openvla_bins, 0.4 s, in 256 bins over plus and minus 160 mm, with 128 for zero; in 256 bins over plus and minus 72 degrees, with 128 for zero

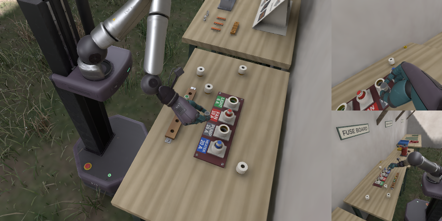R 152 15 919, 76 16 64, 33 75 -58, 8, tips 15 31 124, 15 62 125, 6 45 62, -10 41 56, -22 41 51. Base. Camera 848, 0 -61 -79

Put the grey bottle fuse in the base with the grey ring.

166 141 127 128 138 142 0 128 128 128 128 128 128 128 128 128 128 130 127 128 128 128 128 128 128
